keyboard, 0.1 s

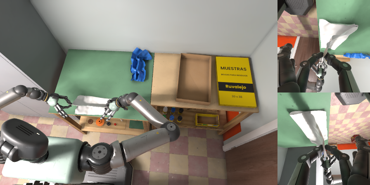R -303 1209 468, -70 71 9, -11 1 -99, 0, tips 0 -5 146, 23 88 140, 0 10 148, -23 88 140. L -574 1211 496, 70 71 -7, 11 -1 99, 0, tips 0 8 146, 23 -88 140, 0 -7 149, -23 -89 140. Base. Camera 2150, -6 90 43, 100 6 0

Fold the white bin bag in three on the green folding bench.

-
